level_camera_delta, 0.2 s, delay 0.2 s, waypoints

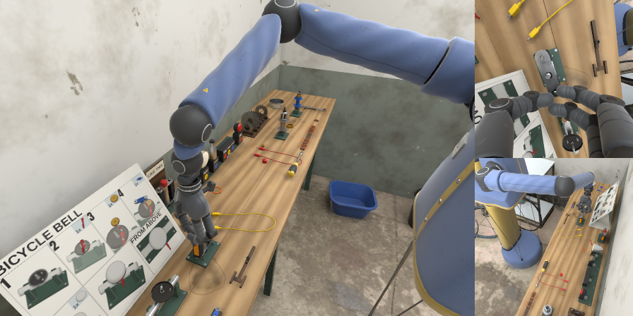R -112 625 554, 0 100 -1, 71 -1 -70, 0, tips 0 -11 159, 15 13 161, -15 1 156. Base. Camera 736, 1 54 84, 100 -2 0

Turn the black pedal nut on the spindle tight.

R498500502500525500500t500514489i500480490m500495498 B500500500
